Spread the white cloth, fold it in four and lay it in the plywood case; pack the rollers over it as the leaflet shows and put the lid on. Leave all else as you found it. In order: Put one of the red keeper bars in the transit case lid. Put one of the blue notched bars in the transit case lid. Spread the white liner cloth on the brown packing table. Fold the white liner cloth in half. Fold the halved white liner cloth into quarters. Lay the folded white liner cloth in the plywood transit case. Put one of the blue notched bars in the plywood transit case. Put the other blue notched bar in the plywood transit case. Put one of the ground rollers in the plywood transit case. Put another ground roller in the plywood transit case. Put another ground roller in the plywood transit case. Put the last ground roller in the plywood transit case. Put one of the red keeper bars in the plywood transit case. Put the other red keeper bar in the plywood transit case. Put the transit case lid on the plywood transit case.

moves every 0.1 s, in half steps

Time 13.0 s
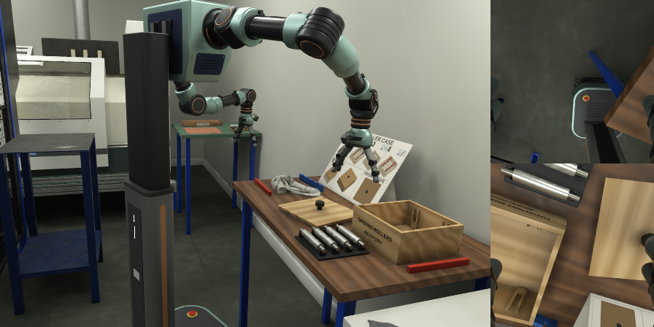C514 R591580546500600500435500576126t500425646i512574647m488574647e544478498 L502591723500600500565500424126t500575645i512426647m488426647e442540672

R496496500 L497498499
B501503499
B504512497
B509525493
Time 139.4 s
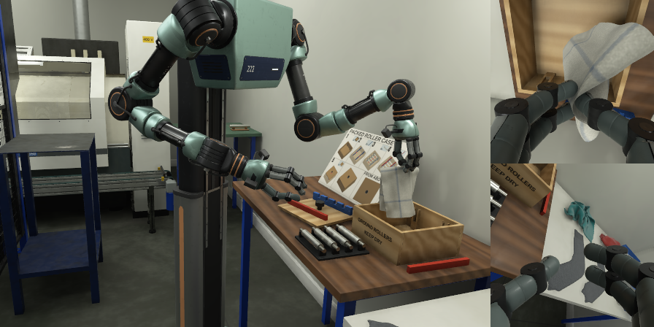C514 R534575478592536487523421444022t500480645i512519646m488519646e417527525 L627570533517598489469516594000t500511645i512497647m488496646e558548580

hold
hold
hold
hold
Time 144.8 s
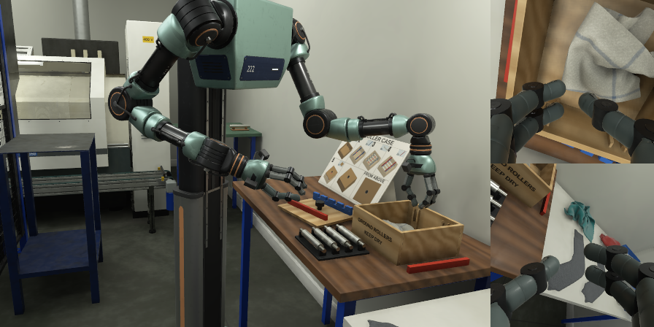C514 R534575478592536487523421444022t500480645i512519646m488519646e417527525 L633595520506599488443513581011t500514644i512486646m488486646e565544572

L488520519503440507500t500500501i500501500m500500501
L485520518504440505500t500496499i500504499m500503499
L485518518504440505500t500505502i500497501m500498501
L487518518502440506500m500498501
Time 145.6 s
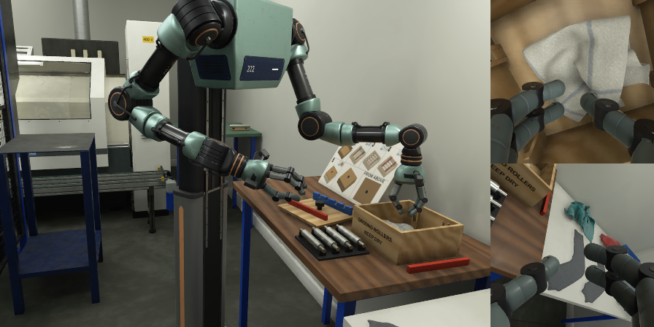C514 R534575478592536487523421444022t500480645i512519646m488519646e417527525 L628604528504600497400504506014t500516645i512485646m488485646e561546575

L485520518505440502500
L485518516503444501500
L492510512502464499500
hold
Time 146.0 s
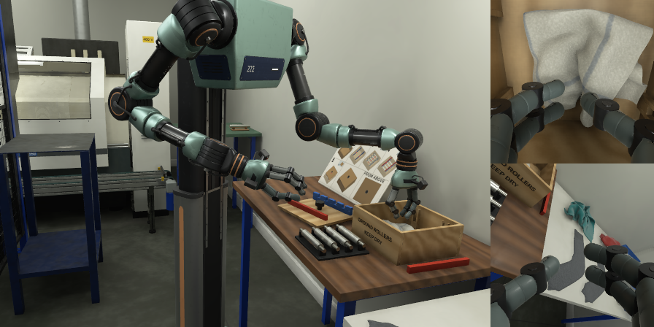C514 R534575478592536487523421444022t500480645i512519646m488519646e417527525 L626608531503600501404503471014t500516645i512485647m488485646e559547576

hold
hold
hold
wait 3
L511520507495500515500t500498500i500502500m500501500
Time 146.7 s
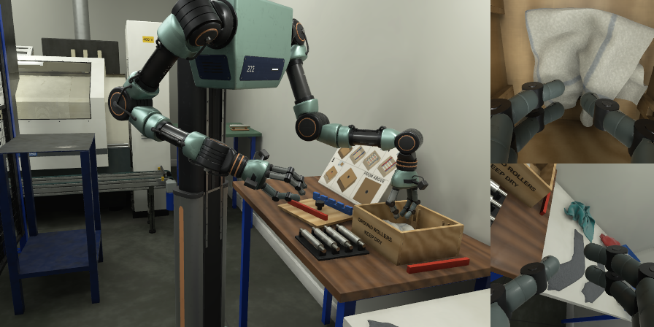C514 R534575478592536487523421444022t500480645i512519646m488519646e417527525 L626608531503600501405504469014t500516645i512485647m488485646e559547576

L521542511491500527500t500495499i500504499m500504499
L525544514491498522500t500498500i500502500m500501500
L514536510494498513500t500501500i500499500
L504528505498500505500
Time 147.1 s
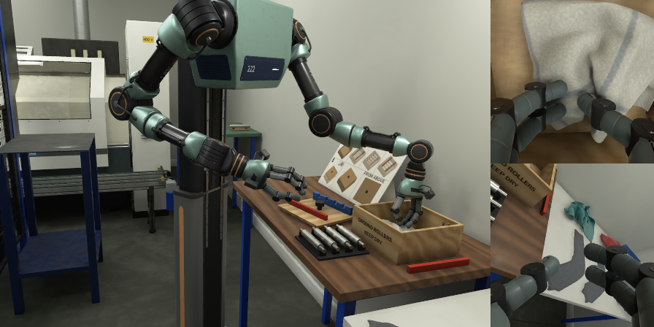C514 R535575478592536487523421444022t500480645i512519646m488519646e417527525 L630617533488599496406488468009t500514645i512487646m488487646e570542576

L496522501i500499500
L496520500
L497518499
L498512501
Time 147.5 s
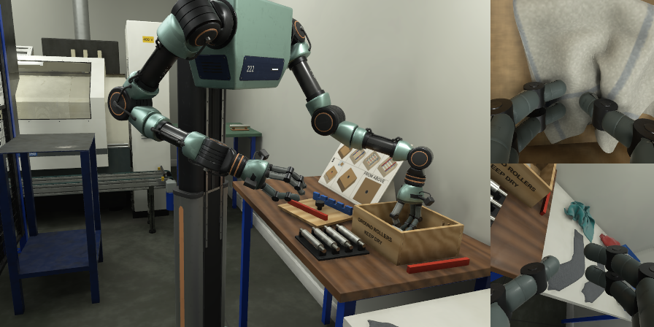C514 R534575478592536487523421444022t500480645i512519646m488519646e417527525 L630622533488599496406487468011t500515645i512486646m488487646e572541575

Lm500499500
L499502503t500500501m500498501
hold
Li500499501
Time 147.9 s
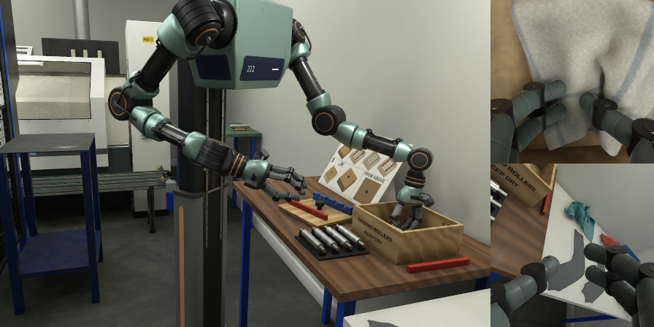C514 R534575478592536487523421444022t500480645i512519646m488519646e417527525 L630622533488599496406487468010t500515646i512487646m488488646e572541575

Lm500497502
Lt500501500
Lt500504500i500497500m500494501
L496502501i500496500m500493501
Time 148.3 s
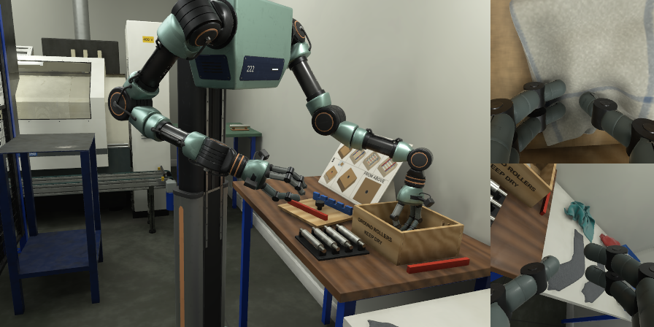C514 R534575478592536487523421444022t500480645i512519646m488519646e417527525 L630622533488599496406487468011t500515646i512486647m488487647e572541575

L494502500t500505500i500494500m500492500
L491500499501500497500t500505500i500493501m500492501
L492500501500500496500t500507500i500492501m500490501
L492500501500500496500t500507500i500492500m500491501
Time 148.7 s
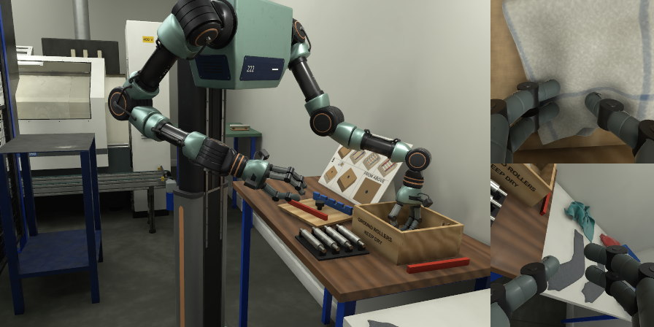C514 R534575478592536487523421444022t500480645i512519646m488519646e417527525 L629622533489599496406488469024t500521645i512480647m488480646e570542575

L494500500502500495500i500491500m500489500
L494502500502500495500i500492500
L494502500t500504500i500491500m500490500
L491500499501500497500t500504500m500492501
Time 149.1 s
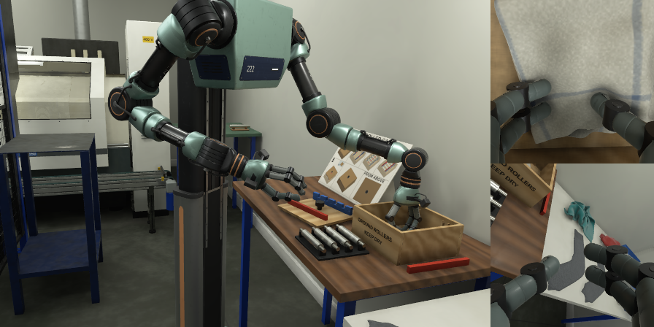C514 R534575478592536487523421444022t500480645i512519646m488519646e417527525 L628623532492600497405492468036t500526645i512472646m488472646e568543575

L491500499501500497500t500507500i500492500m500490501
L492500501t500506500
L494502500499500498500t500509500i500494500m500491500
L494502500501500497500t500507500
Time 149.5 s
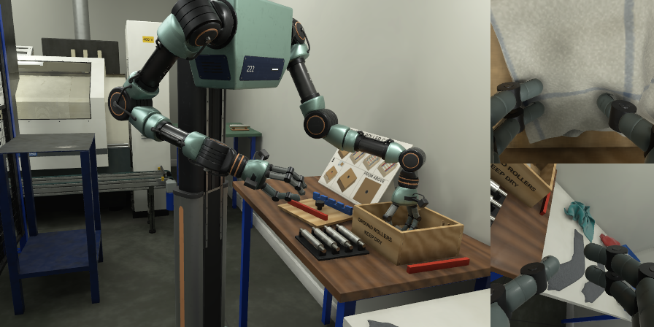C514 R534575478592536487523421444022t500480645i512519646m488519646e417527525 L626623532494600498405494468050t500533645i512465646m488466646e566544575

L494500500501500497500t500508500i500495500m500491500
L494500500t500505500m500493501
L494500500t500502500i500496500
L491500499499500498500i500500501m500500501
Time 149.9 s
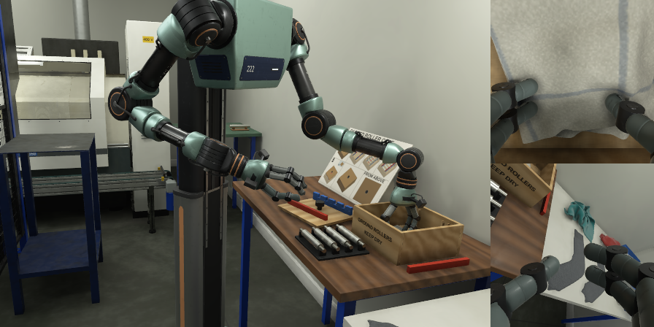C514 R534575478592536487523421444022t500480645i512519646m488519646e417527525 L625623531495600498405495468061t500539645i512461646m488460646e564545575

L491500499t500498500i500502500m500501500
L491500499t500499500i500502500
L491500499502500499500t500503500i500499500m500499500
L493500498t500505500i500497500
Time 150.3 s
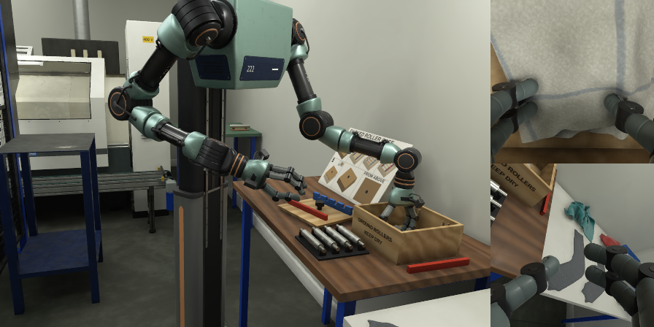C514 R534575478592536487523421444022t500480645i512519646m488519646e417527525 L624623531497600499405496468060t500538645i512461646m488460646e562546575

L493500498t500506500i500495500m500497500
L493500498t500507500i500494500m500495500
L493500498i500494500m500495500
L494500500499500498500t500505500i500493500m500494500
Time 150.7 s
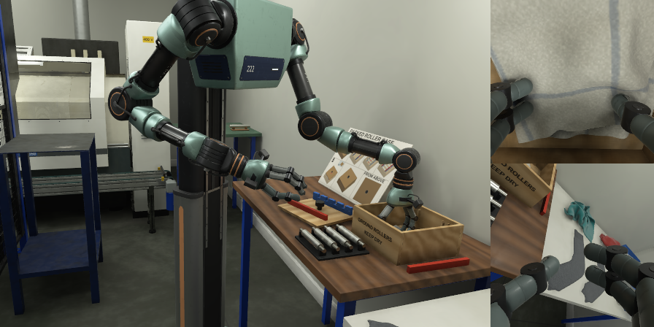C514 R534575478592536487523421444022t500480645i512519646m488519646e417527525 L623623531497600499405497468072t500545645i512456646m488455646e561546575

L494500500i500493500m500495500
Lm500495500
Lm500496501
Li500502500
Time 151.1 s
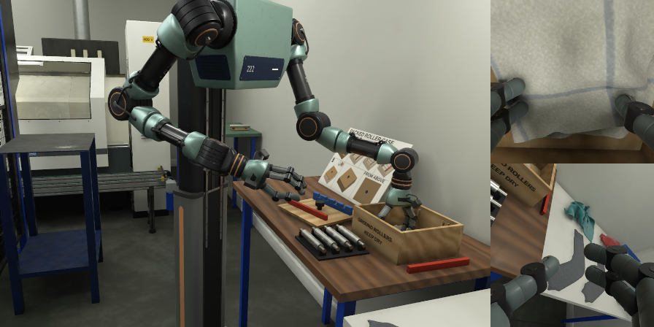C514 R534575478592536487523421444022t500480645i512519646m488519646e417527525 L622623530498600499405498468080t500548645i512450646m488451646e560547575

Li500503500m500499500
Lt500498500i500502500
Lt500493500i500504500m500505500
L498494501t500489500i500507500m500508500
L498478501t500489500i500508500m500509500
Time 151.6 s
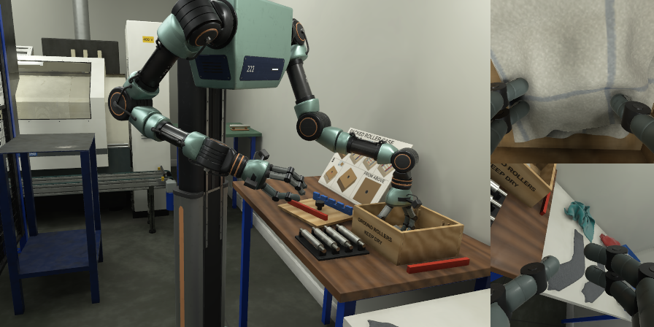C514 R534575478592536487523421444022t500480645i512519646m488519646e417527525 L622623531498600499405498468071t500542645i512454646m488454647e560547575

L498458501t500492500i500508500m500508500
L498442501501500497500t500510500i500496500m500496500
L496436501502500495500
L496452501502500495500i500494500
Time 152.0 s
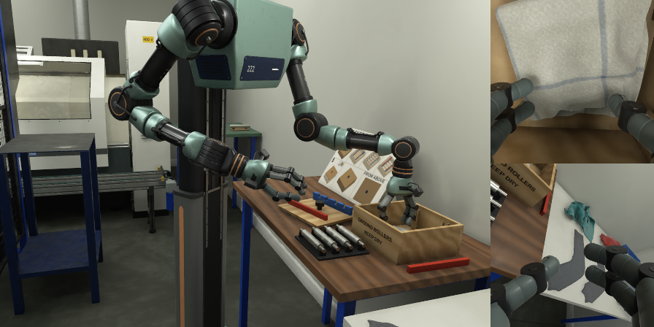C514 R534575478592536487523421444022t500480645i512519646m488519646e417527525 L622612531500600500405500468071t500544645i512455647m488456647e557548576

Lt500504500
hold
hold
L498466501
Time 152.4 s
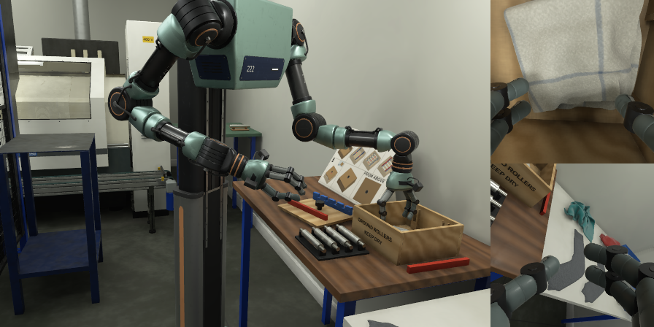C514 R534575478592536487523421444022t500480645i512519646m488519646e417527525 L622610530501600500405501468077t500548645i512453646m488453647e556548576

L496434506t500495500i500504500m500504500
L483424528500496500500t500487500i500512500m500512500
L466438558500492500500i500512500m500512500
L449464587499490503500t500488500i500512500m500512500
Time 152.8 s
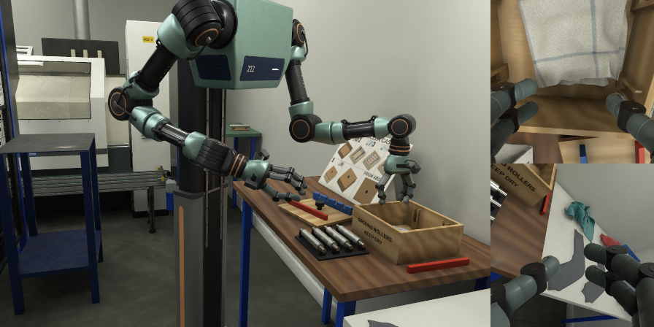C514 R534575478592536487523421443022t500480645i512519646m488519646e417527525 L619596536501600500406501466058t500538645i512462647m488462647e553550580

L439492606499488503500t500489500i500512500m500512500
L434512614501488502500t500489500i500512500m500512500
L437520611501488502500t500496499i500503499m500503499
L436526609501488502500t500498500i500502500m500502500
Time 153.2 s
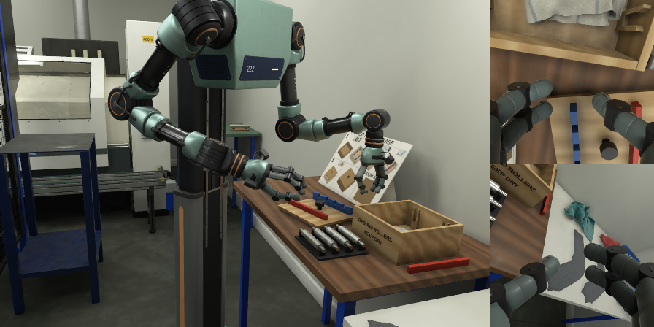C514 R534575478592536487523421444022t500480645i512519646m488519646e417527525 L606597559500600500409500458035t500526645i512474646m488474646e543552605

L434530610501488502500t500496499i500503499m500503499
L438530607500488500500t500490498i500508499m500509499
L438528607500488500500t500499500i500500501m500501500
L444526596500490500500t500495499i500504499m500504499
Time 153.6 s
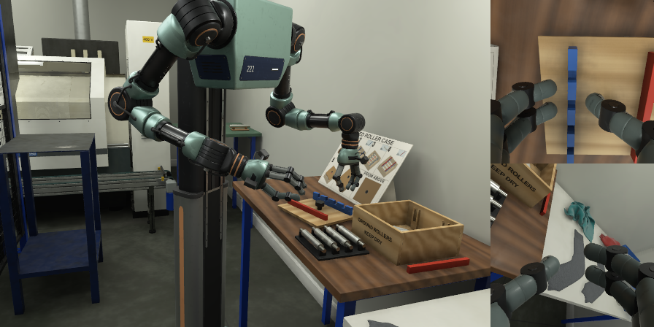C514 R534575478592536487523421444022t500480645i512519646m488519646e417527525 L592603582500600500413500450025t500521644i512478646m488479646e536540638

L455520574500492500500t500503502i500499501m500498501
L475510541t500503501
hold
L499500498501500502500
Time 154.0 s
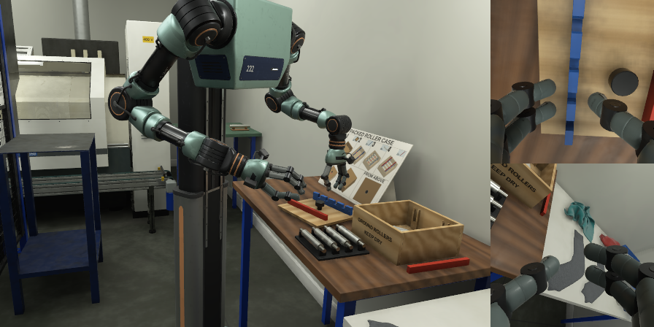C514 R534575478592536487523421444022t500480645i512519646m488519646e417527525 L586606593501600500415500447029t500524645i512477647m488477647e536529651

hold
L500504500
L498532501
L498560501
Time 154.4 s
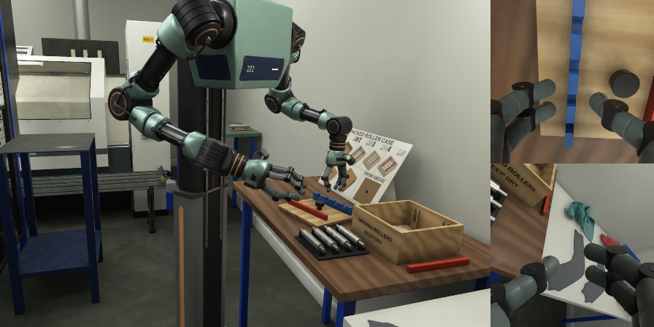C514 R534575478592536487523421444022t500480645i512519646m488519646e417527525 L586609592500600500415500447030t500524645i512477647m488477647e535531649

L497572499500502500500
L497560499
L499536498
hold
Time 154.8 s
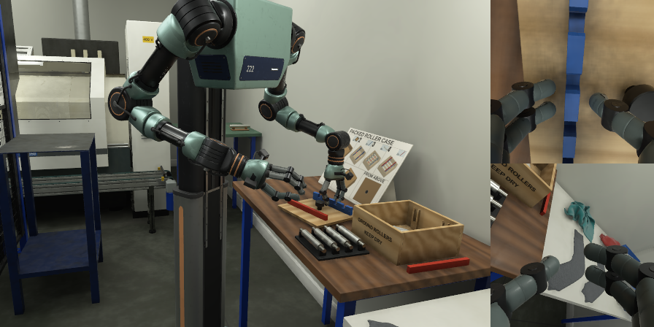C514 R534575478592536487523421444022t500480645i512519646m488519646e417527525 L586621593499600500415500448030t500524645i512477647m488477647e529538641

hold
L498498501t500496500i500505500m500504500
Lm500505500
Lt500496500i500506500m500505500
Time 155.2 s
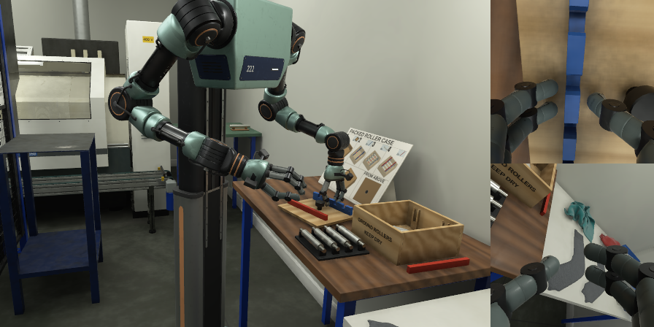C514 R534575478592536487523421444022t500480645i512519646m488519646e417527525 L586621593500600500415500448024t500522645i512480647m488480647e529538641

Lt500496500i500506500m500505500
Lt500496500i500506500m500505500
Lt500496500i500506500m500505500
Lt500496500i500506500m500505500
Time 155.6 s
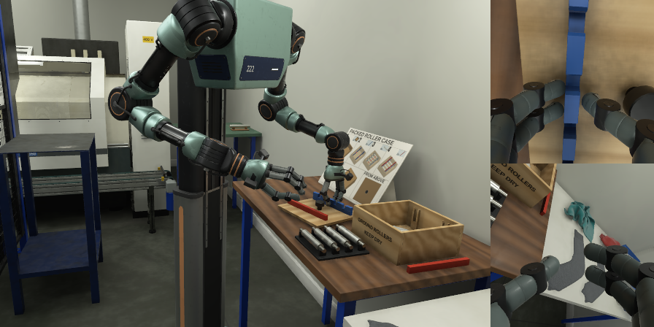C514 R534575478592536487523421444022t500480645i512519646m488519646e417527525 L586621592500600500415500448013t500517645i512487647m488486647e529538641

Lt500496500i500506500m500505500
Lt500496500i500503500m500505500
Lt500499500i500502499m500501500
Lt500488495i500511495m500509496
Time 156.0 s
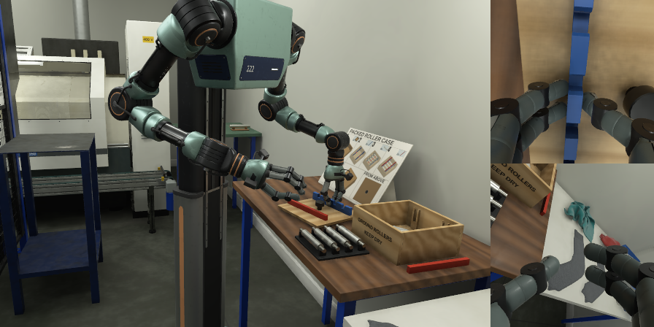C514 R534575478592536487523421444022t500480645i512519646m488519646e417527525 L586621593500600500415500448009t500515646i512489648m488489647e529537641

Lt500476487i500520490m500519491
Lt500468480i500526485m500525486
Lt500470481i500526486
Lt500470482
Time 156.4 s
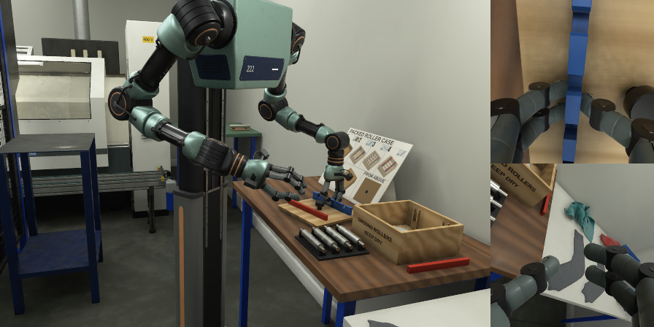C514 R534575478592536487523421444022t500480645i512519646m488519646e417527525 L586621593500600500415500448005t500513644i512491647m488490646e529538641

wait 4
L501498497
hold
hold
hold
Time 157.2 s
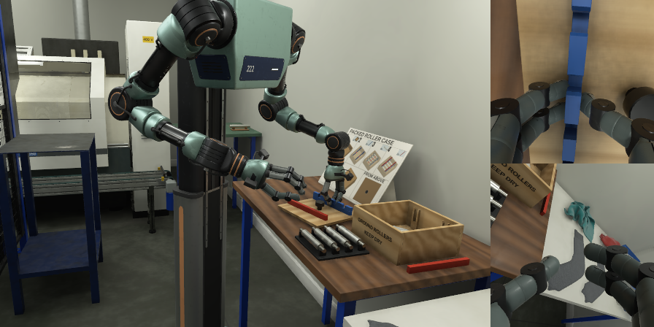C514 R534575478592536487523421444022t500480645i512519646m488519646e417527525 L586621592500600500415500448005t500513644i512490647m488490646e529538641

L502468499
L504436494500506500500
L517422470496528500500
L533424445490552502500
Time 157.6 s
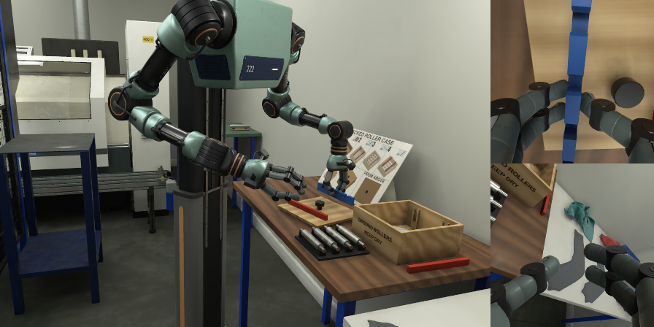C514 R534575478592536487523421444022t500480645i512519646m488519646e417527525 L589609588500600498408499460005t500513644i512491647m488490646e533535645

L545430427489562500500
L549438420490564497500
L553448408492566496500
L557458402494566496500
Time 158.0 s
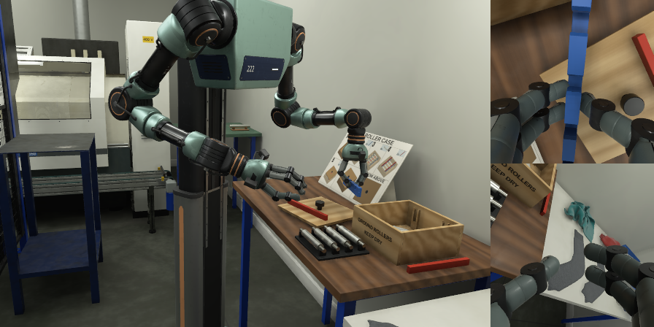C514 R534575478592536487523421444022t500480645i512519646m488519646e417527525 L599597570499600491400499507005t500513644i512491647m488490646e542543633

L559468395498564494500
L559478390502564495500
L558484388505562496500
L560488386505562496500
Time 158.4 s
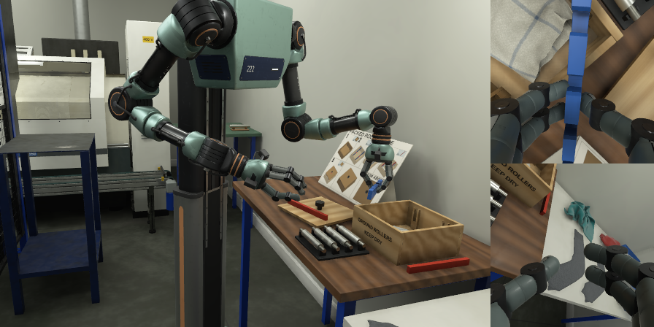C514 R534575478592536487523421444022t500480645i512519646m488519646e417527525 L612592547498600493414502550005t500513644i512491647m488490646e549552600

L558494388505562496500
L560496388505564496500
L561502389504562499500
L559508395501560502500
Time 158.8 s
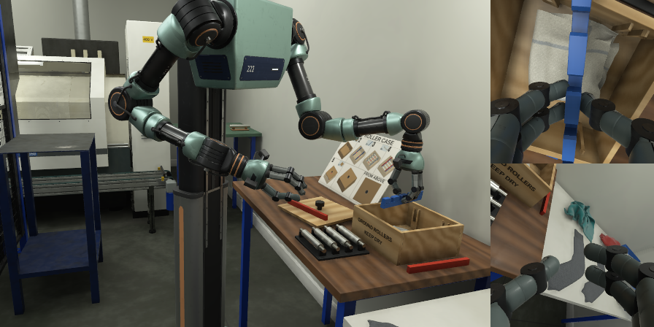C514 R534575478592536487523421444022t500480645i512519646m488519646e417527525 L625593523496600498445500584005t500513644i512490647m488490646e561545572

L551512408499552503500
L542512424497542503500
L523508459496524501500t500471483m500525486
L507500489
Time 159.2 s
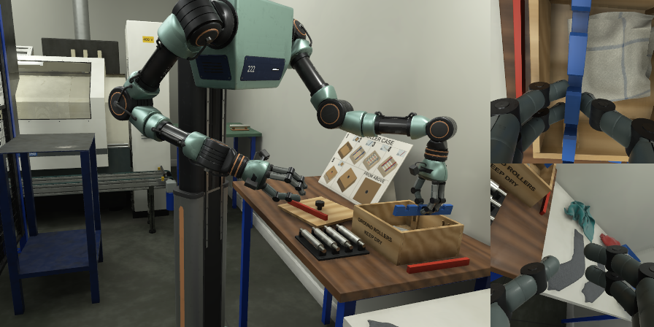C514 R535575478592536487523421443022t500480645i512519646m488519646e417527525 L633595510493600499468499595005t500513644i512491647m488490646e573534559

hold
hold
hold
L500500500500500500500
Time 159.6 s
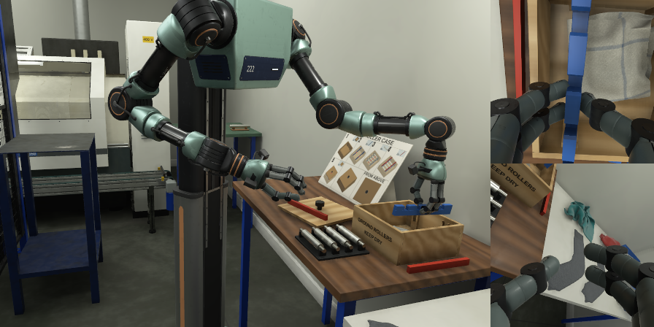C514 R534575478592536487523421444022t500480645i512519646m488519646e417527525 L633595510494600498468500595005t500513644i512491647m488490646e573534559

L496508501
L488518502500498500500
L484524504498496501500
L493522505
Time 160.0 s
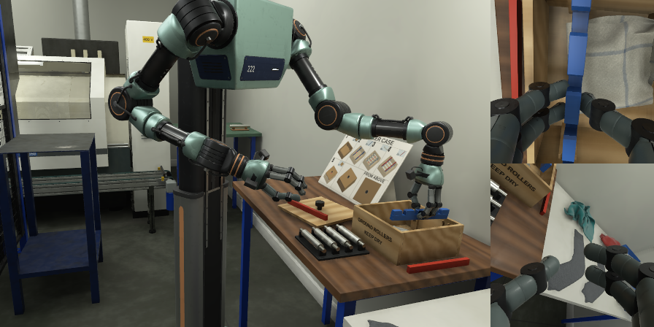C514 R534575478592536487523421444022t500480645i512519646m488519646e417527525 L631599510493600497466500594005t500513644i512491647m488490646e572535560

L502516506
L508510504501500497500
L505508502502500493500
L500508500502500489500
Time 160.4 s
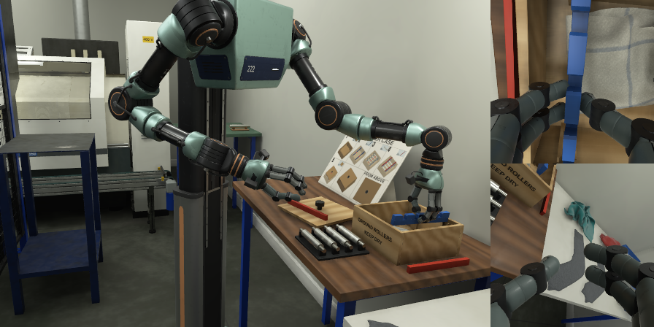C514 R534575478592536487523421444022t500480645i512519646m488519646e417527525 L632602511496600498466500594005t500513644i512491647m488490646e572535560

L494512500503500490500
L494516502502500495500
L497520503501500497500
L498522501495500498500
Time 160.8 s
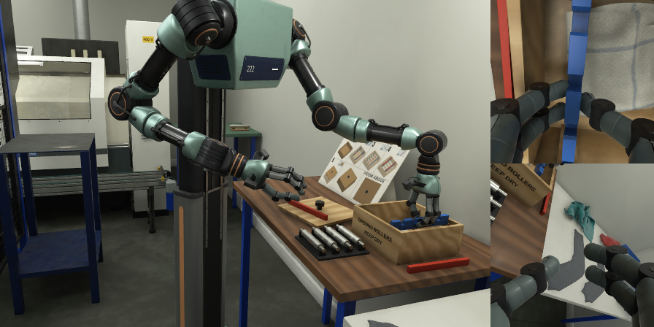C514 R534575478592536487523421444022t500480645i512519646m488519646e417527525 L632606510500600499467501594005t500513644i512490647m488490646e570536560

L497526503490500497500
L496528506485500495500
L496528506482500492500
L498526505480500493500
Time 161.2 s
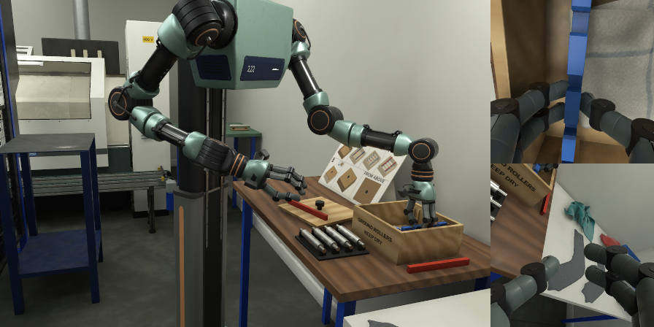C514 R534575478592536487523421444022t500480645i512519646m488519646e417527525 L632612510504599488467513594005t500513644i512490647m488490646e567540564

L498524505486500497500
L497520503
L497514503
L497506503499500498500
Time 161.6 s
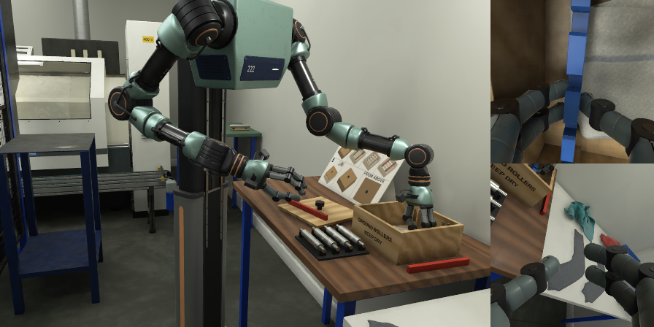C514 R534575478592536487523421444022t500480645i512519646m488519646e417527525 L632616511505599484467517593005t500512644i512490647m488490646e566541566

L497500503
L497500503500500500500t500472484i500527485m500526485
hold
Lt500485494i500514494m500514494
Lt500499500i500500501m500500501
